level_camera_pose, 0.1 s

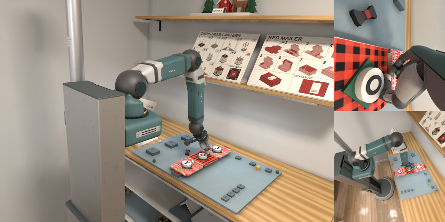R 278 658 1282, 49 86 -14, 12 9 99, 6, tips 17 32 106, 18 62 107, 7 44 67. Base. Camera 1582, 2 30 95, 100 -5 0
R570665570549586486512509599006t500500500i500500500m500500500 B500500500

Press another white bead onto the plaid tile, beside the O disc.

R569665571549586486513509599008t500498500i500501500m500500499
